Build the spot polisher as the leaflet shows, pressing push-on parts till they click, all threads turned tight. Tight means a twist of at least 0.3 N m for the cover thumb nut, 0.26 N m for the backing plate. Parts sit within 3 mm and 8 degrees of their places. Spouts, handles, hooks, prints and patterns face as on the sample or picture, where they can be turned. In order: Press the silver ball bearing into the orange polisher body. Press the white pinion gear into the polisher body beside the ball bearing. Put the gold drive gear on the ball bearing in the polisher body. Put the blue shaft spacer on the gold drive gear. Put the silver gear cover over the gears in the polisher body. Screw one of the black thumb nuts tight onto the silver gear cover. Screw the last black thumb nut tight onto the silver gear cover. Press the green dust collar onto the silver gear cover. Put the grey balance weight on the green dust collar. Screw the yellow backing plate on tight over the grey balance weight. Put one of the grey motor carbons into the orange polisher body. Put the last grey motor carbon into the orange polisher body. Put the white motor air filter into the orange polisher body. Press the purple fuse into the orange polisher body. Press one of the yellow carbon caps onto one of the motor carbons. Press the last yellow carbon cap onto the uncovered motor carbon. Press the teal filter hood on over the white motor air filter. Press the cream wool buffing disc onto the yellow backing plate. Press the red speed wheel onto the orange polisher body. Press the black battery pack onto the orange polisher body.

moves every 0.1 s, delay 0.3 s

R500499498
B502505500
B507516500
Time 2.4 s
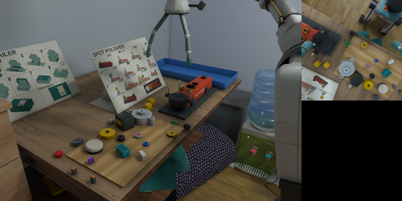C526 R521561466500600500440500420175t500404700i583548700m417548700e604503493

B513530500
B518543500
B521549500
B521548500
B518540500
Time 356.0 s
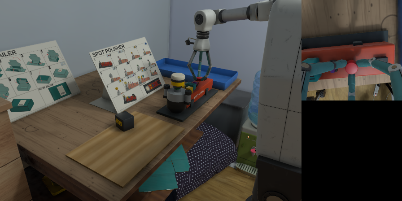C526 R562612544500600500595500532022t500482699i515508700m485509700e621521478

R500502498i488494495m511493495
R500502498
hold
hold
hold
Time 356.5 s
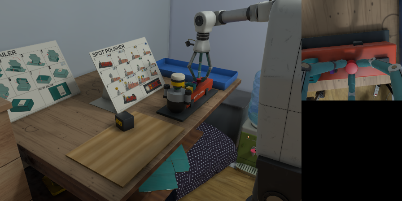C526 R562614543500600500595500532022t500482699i515508700m485508699e621521478

R500501498t500509498i487493496m513492496
R500503498t500508498i489494496m511493496
Rt500503499i496498499m504498499
Rt500499500i501500500m499500500
R500497498t500498500i501501500m499501500
R500494498t500498500i501501500m498501500
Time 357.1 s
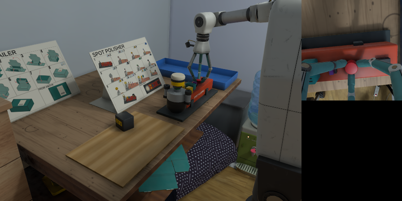C526 R562615543500600500595500532022t500482699i514509699m485508699e621522478

R500489499t500498500i501501500m498501500
R500484499i502501500m498501500
R500485498t500499500i503501500
R500490498t500499500m499501500
Rt500499500
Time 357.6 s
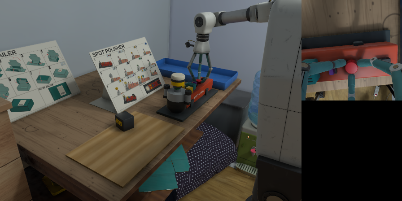C526 R562614543500600500595500532028t500479699i517510700m482510699e621521478

hold
Rt500503500i497498500m503499500
Rt500505500i495497500m504498500
Ri495497500m504498500
Rt500505500i495497500m504498500
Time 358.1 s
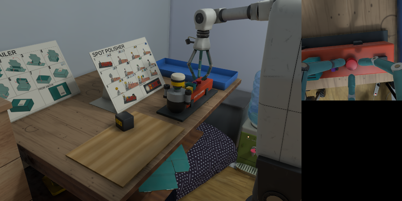C526 R562611543500600500595500532031t500478699i519511700m481511699e622521478

Rt500505500i495497500m504498500
Rt500505500i495497500m504498500
Rt500505500i495497500m504497500
Rt500505500i495497500m504497500
Rt500505500i495497500m504498500
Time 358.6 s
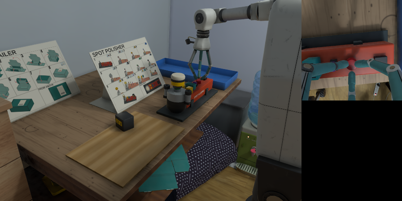C526 R562611543500600500595500532015t500486699i511506700m487507699e622521478

Rt500505500i495497500m504498500
Rt500505500m504498500
Rm504497500
Rt500502499i496497498m502499499
R500502498t500506498i492495496m506496497
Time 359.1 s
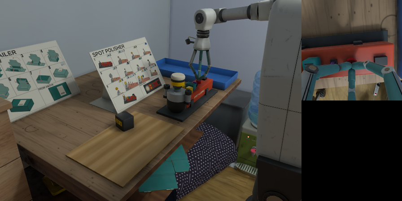C526 R562611543500600500595500532000t500494700i505503701m493504700e622521478

R500507498
R501511498t500506498
R500512499m506497498
R501515499t500509496i488492495m511494495
R501518499t500513495i482488492m517490493
R501518499
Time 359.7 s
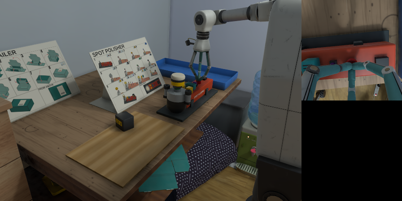C526 R562613543500600501595500531000t500496699i504504699m494504699e621521478

hold
hold
R501511499i483488493m516490494
R501504499t500507497i488491495m511493496
R501501499t500499500i498497499m502498499
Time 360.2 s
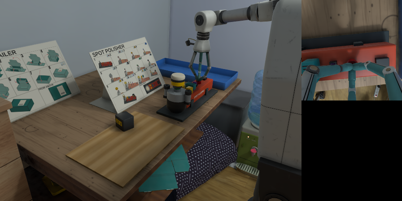C526 R561613543499600501595500531000t500497698i503504699m495504698e620522478

R501496498t500494501i505501501m497502501
R501483498t500494501i506502501m496503501
R500466497m497502501
R499447496500501501500
R497437494500503500500t500497500i502501500m498501500
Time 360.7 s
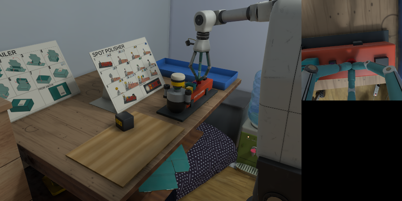C526 R562613543500600500595500532003t500492699i506504699m493504699e621522478

R490435488500506500500t500492500i507504500m493504500
R480440481500510500500t500487500i511506500m489507500
R469452470500513500500t500485500i514508500m486508500
R459465462500514500500t500484500i515508500m485508500
R453480456499516499500t500484500i515509500m485508500
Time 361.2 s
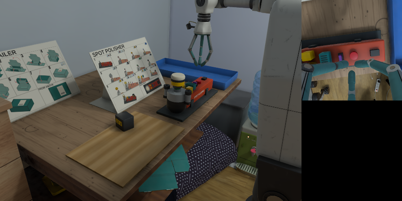C526 R559590541500600500596500527019t500483700i514508700m486508700e623517477

R450492454499517499500t500485500i513508500m487508500
R450501452499518500500t500491500e479493507
R450506452500519500500e477493506
R450508452500520501500e475495506
R450510453500521500500e471499506
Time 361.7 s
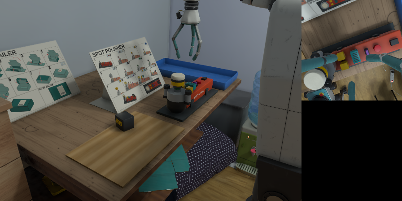C526 R541579525500600500600500504072t500457700i536521700m464521700e618515479

R450511453499521500500e467500506
R450511453499521500500e465499505
R450511453500521501500
R450510453500521501500
R450510453500520501500
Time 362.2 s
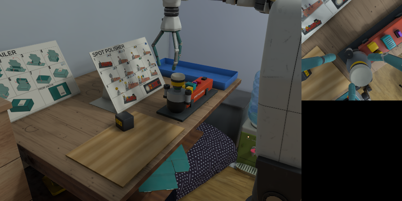C526 R518583505501600500596500473076t500456700i538522700m462522700e606512482

R451511453500520500500
R451513453500519500500
R451516454500518500500
R453522455500516501500e451505493
R456528458500515501500e453508491
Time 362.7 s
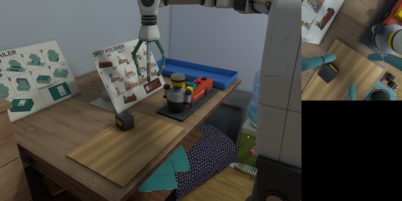C526 R495588485500600500583500445076t500456700i538522700m462522700e586512483

R464539465500513501500
R472547472500512501500
R484547484500508501500
R493540492
R499525497
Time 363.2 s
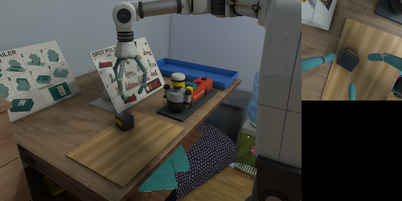C526 R476601467501600500568500427076t500455700i538522700m462522700e564515480

hold
hold
R500499499500500500500
hold
hold
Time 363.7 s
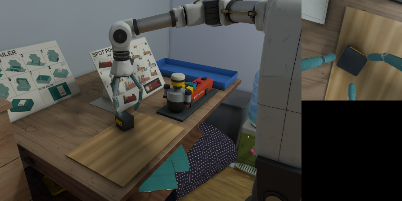C526 R473615464500600500564500423076t500455700i538522700m462522700e559523479

R500509498500501500500
R500518499
R501524499
R501522499t500503500i498498500m502498500
R501514499t500505500i496497500m504497500
R501507499t500505500i496497500m504497500
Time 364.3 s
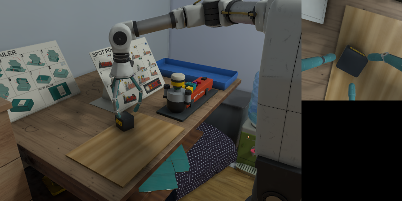C526 R473618464500600500564500423076t500455700i538522700m462522700e558524478

R500501499t500505500i495498500m505498500
Rt500505500i495498500m505498500
Rt500505500i495498500m505497500
Rt500505500i499500500m500500499
Rt500505499i493496499m506496499
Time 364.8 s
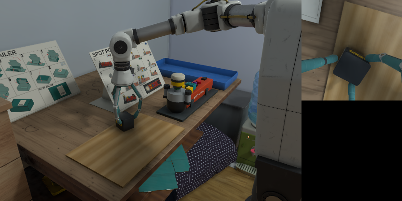C526 R473624465500600500564500423063t500462700i533519700m467519700e558527478

Rt500512497i484491496m517491496
Rt500518495i475485493m526485493
R501499499t500519495i474485492m527486492
R501499499
Rt500517496m526486493
hold
Ri474487493
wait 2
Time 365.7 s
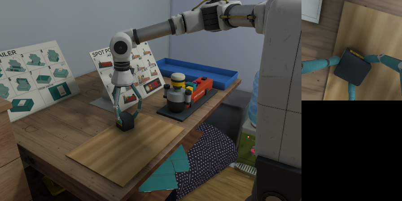C526 R473624465500600500564500423057t500467699i531518699m469518699e558527478

R501487498
R501474498
R500456499
R500442498m527487493
R499434499
R500431499e505470502
R503431501500503500500e505468501
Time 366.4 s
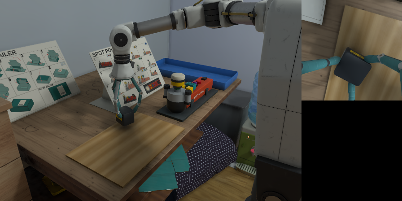C526 R473613465500600500564500423057t500468699i531518699m469518699e560522479

R507432504500506500500i473487492
R515437512500509500500
R524445521500511499500
R534457531500512499500
R541468537500514499500
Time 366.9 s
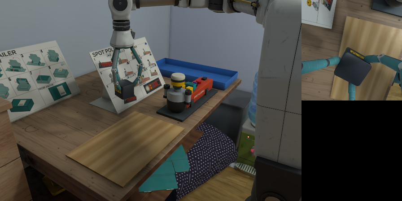C526 R474586466499600500560500420057t500468699i531518699m469518699e562511479

R546479541500515500500m528488492
R547487543500517500500
R548495544500517500500
R548499544500518499500
R548501544501519499500e542505500
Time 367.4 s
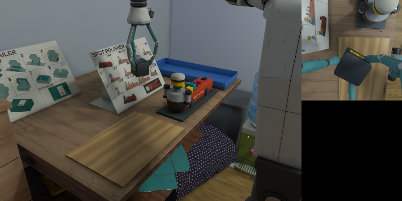C526 R491571481500600500543500410057t500468699i531518699m469518699e577505482

R548501544501519499500i472488492e539503498
R547501543501520500500
R548501543500520500500
R548501544500520500500
R548501544500520500500
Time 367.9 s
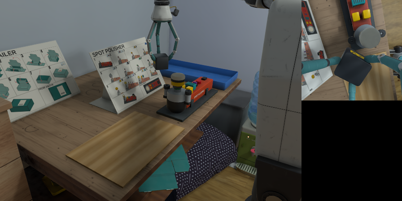C526 R512572502500600500516500401057t500468699i531518699m469519699e597507483

R548502544501520499500
R548502543501519499500
R548501543501519499500
R548502543500518500500
R548503543500518500500
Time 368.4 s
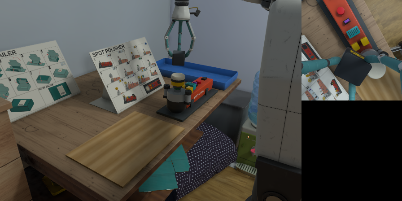C526 R533574522500600500484500401057t500468698i531519699m469519699e611511481

R547505543501517500500e507502499
R546509543501516500500e503502500
R545514541501515500500e499503501
R542524538501513499500t500515497i471489492m529489492e494506502
R537533534501512499500e491510502
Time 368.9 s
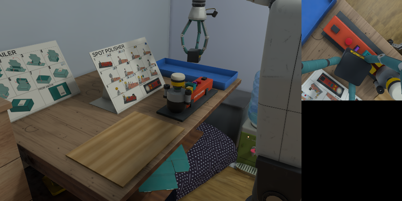C526 R555577542500600499458499409057t500468698i531519699m469519699e618513479

R526542523501509499500e490512503
R515548512501506500500i472489492m528489492
R507543503501503500500
R503533499
R501518497
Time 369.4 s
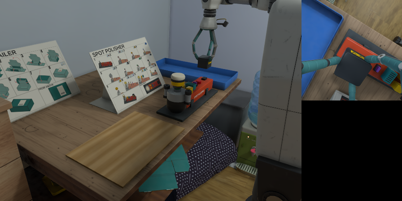C526 R571592557500600499442499418057t500468699i531519699m469519699e617515479

R500506497
hold
hold
hold
hold
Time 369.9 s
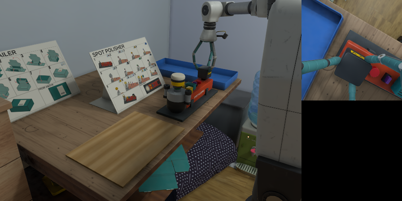C526 R572604558500600500441500419057t500469699i531519699m469519699e617520480

R500496497
Rt500514497m529490492
R500495497
hold
R500496497
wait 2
R501499498
R501500499
R501501498
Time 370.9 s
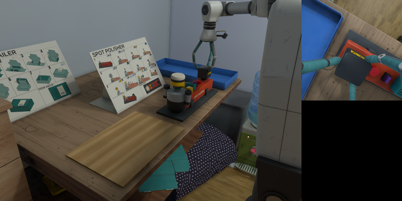C526 R572604558500600500441500419057t500469699i531519699m469520699e617519479

R500501498
R500501497
R500500498
hold
hold
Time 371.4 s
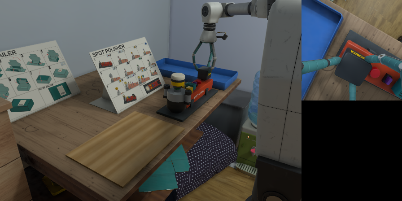C526 R572605558500600500441500420057t500469699i531519699m470520699e617520480

Rt500513497i471490492
R500499497t500510498i473491493m526490493
R500502497t500508499i475492494m524491494
R501505498t500505499i485495497m515495497
R501503498t500501500i497499500m503499500
Rt500499500i501500500m500501500
R500499498t500499500i501501500m499501500
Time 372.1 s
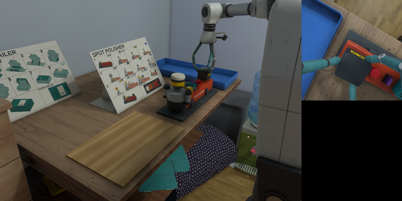C526 R572606558500600500441500419057t500468699i531519699m469520699e616520480

R500496498t500498500i501501500m499501500
R500491497t500498500i501501500m498501500
R501486496t500493500i504502500m496502500
R501483496m496501500
R501484496t500495501i502500500m498499500
R500489497i499499500
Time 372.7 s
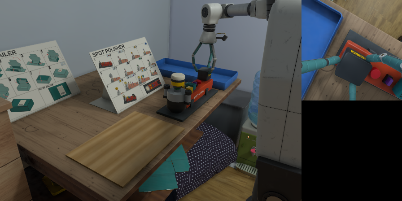C526 R572606558500600500441500419063t500466699i534521699m467521700e616520480

R500494497
hold
R500497498
Rt500502500i499499500m501499500
Rt500507500i494496500m506496500
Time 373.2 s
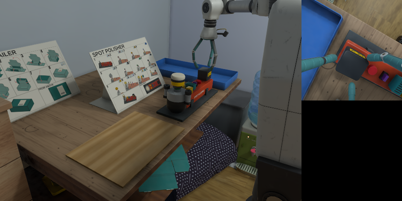C526 R572601557500600500441500419071t500459700i536521699m463521699e618519479

Rt500512500i490494500m510494500
Rt500512500i490494500m511494500
Rt500513500i490494500m511494500
Rt500506500i491495500m509495500
Rt500505500i496498500m504497500
hold
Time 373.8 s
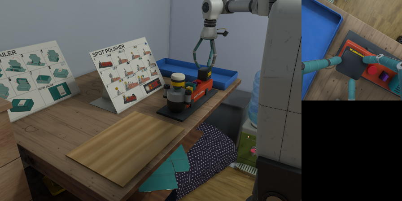C526 R572601557500600500441500419048t500471700i527516700m473515700e618519479

Rt500507498i494496498m506496498
R500502498t500501500i498499500m502500500
R500507498t500498500
R500511498t500497501
R501513497m499500500
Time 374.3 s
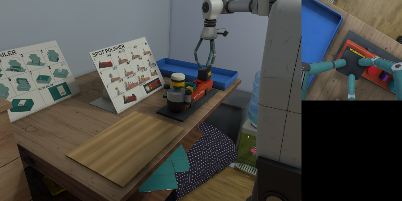C526 R572601557500600500441500419028t500481699i518511699m482510699e618519479

R501517498
R500520498
R500517498t500499501
Rt500504499i495498499m505498499
R501517499t500509498i489495497m510495497
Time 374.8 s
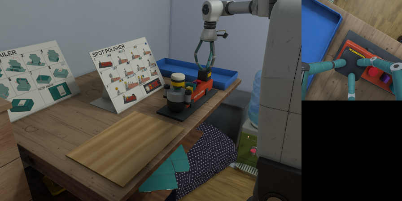C526 R572603557500600501440500420027t500479699i517509699m483509699e617520479

Rt500513497i485493496m515493496
hold
Rt500509499m505497498
R498509495t500504501i500501501m499500501
R498503495t500498503i508505503m491505503
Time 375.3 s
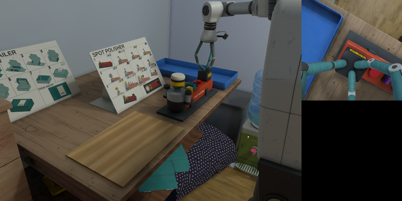C526 R572604557500600502440502420011t500482696i508504695m492505696e616520480

R498499495t500493503i515509504m485509504
R499497496t500492503i515509504m485509504
R500489497t500493502i513508503m487508503
R502478496t500494503i510507503m490507503
R506463493t500493501i509506501m491506501
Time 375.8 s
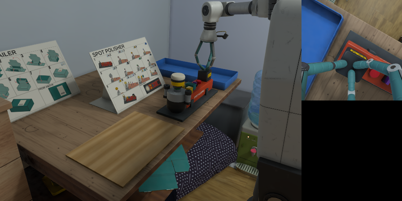C526 R572604557501600501441501420017t500481697i511506697m488506697e617520479

R512453488t500490500i508505500m492505500
R517451485t500487499i510506499m490506499
R520454484t500486499i511506499m489506499
R518462485
R515470487
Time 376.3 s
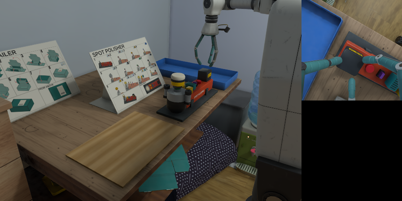C526 R573594556500600500441500420053t500468700i529517700m471517700e621517478

R509481491
hold
hold
hold
hold
